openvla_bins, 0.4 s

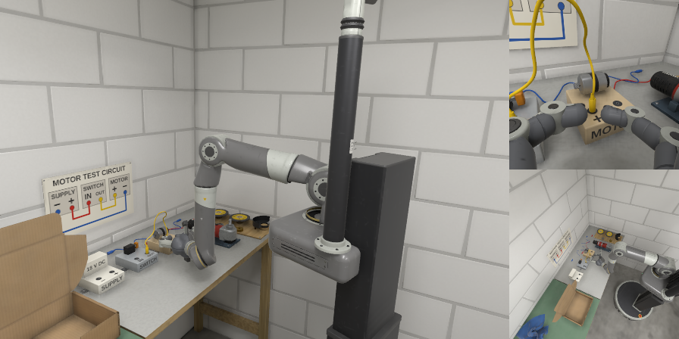R -353 291 1438, -60 -8 80, 80 -7 60, 14, tips 0 -20 157, 30 123 159, 0 18 160, -30 122 159. Base. Camera 1561, 3 -98 -22

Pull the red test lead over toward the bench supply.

130 127 124 128 128 128 24 128 128 128 128 128 128 128 128 128 128 128 128 128 128 128
